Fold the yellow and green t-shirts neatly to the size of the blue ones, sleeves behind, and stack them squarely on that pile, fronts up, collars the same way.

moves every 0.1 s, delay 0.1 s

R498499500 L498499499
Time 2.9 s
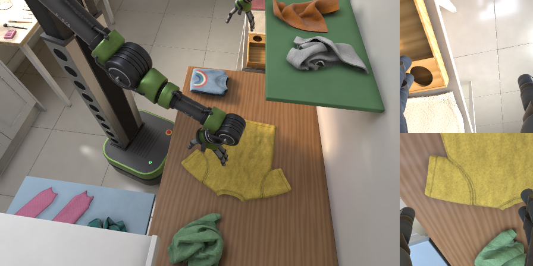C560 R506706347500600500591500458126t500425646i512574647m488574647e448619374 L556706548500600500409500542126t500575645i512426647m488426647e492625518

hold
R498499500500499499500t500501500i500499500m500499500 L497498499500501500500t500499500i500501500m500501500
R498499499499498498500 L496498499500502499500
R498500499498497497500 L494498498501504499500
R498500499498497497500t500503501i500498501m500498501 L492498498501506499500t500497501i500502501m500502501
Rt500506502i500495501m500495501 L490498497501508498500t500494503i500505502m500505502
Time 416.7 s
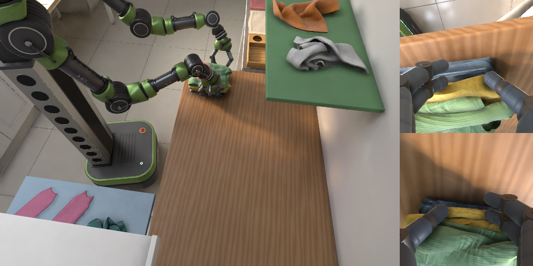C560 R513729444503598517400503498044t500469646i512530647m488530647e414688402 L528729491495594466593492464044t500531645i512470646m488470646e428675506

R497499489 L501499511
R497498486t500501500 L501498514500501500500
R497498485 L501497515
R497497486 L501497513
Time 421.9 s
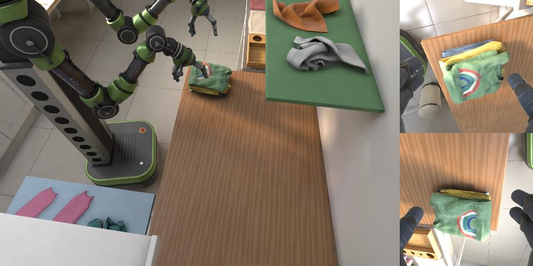C560 R489687431522597511403521513111t500435645i512563647m488563647e400692398 L504688506518596477589474462108t500563646i512438647m488438647e408687508

R471489494500502498500t500496500 L472489506502500497500
R471490493500502498500t500495500i500505500m500505500 L472490505501500497500t500505500i500495500m500495500
R470492494500502498500 L471491505501500497500t500504500i500496500m500496500
R472493494500502498500t500496500i500504500m500504500 L473492505t500504500i500496500m500496500
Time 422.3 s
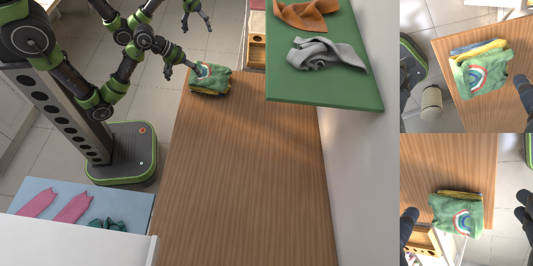C560 R481683429526596510404524515122t500430645i512569646m488569646e394693396 L495684508522595479588472461121t500569646i512431647m488431647e402689508

R474494494500501498500t500497500i500503500m500503500 L475494505501501498500t500504500i500497500m500497500
R478496495 L478495504i500498500m500498500
R482497496500501499500t500498500i500501500m500501500 L482496504501501499500
R486498497t500499500 L487497502
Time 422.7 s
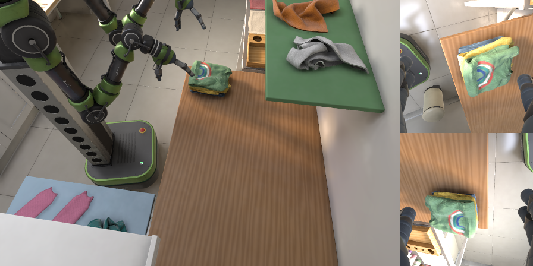C560 R472682427528595510405526517126t500426645i512573646m488573646e388694393 L487682509524595480587470461126t500575645i512427647m488427646e396691507

R490498498 L491498502
R494499498
hold
hold
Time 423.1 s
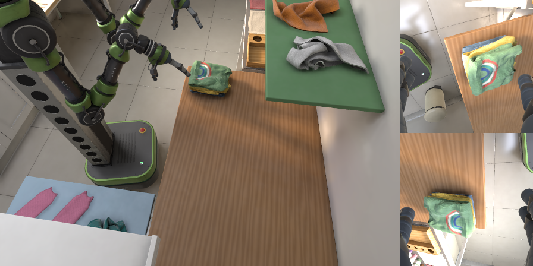C560 R469681427529595510405527517126t500425645i512574646m488574646e386694391 L484681510524595480586469460126t500575645i512426647m488426646e394691507

L498499499500500499500
hold
hold
hold
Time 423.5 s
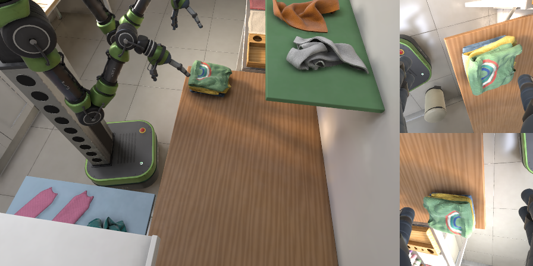C560 R469681427528595510405526517126t500425645i512574646m488574646e386694391 L484681510525595480586469460126t500575645i512426647m488426646e394691507

R499500500
hold
hold
hold
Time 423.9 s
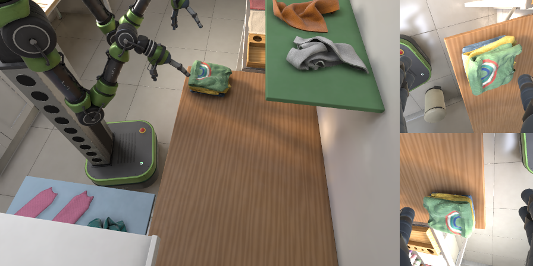C560 R469681427528595510405526517126t500425645i512574646m488574646e386694391 L484681510525595480586469460126t500575645i512426647m488426646e394691507

hold
hold
hold
hold
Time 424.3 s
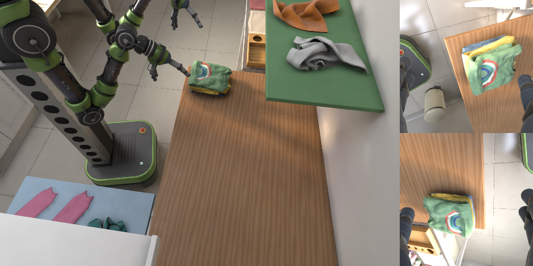C560 R469681427528595510405527517126t500425645i512574646m488574646e386694391 L484681510525595480586469460126t500575645i512426647m488426646e394691507

done
